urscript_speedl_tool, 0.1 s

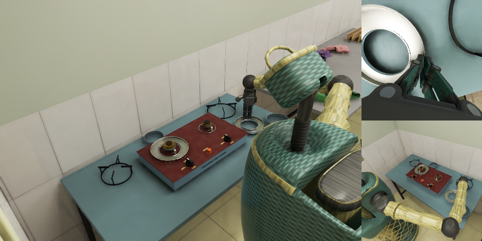R 367 1039 1587, 0 100 0, 3 0 100, 4. Base. Camera 1080, -3 56 83, 100 6 0

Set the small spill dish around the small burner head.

speedl(in_tool([0.006, -0.003, -0.206, 0.00, 0.00, 0.00]), a=5)
rq_move(255)
set_base([0.000, 0.000, 0.00])
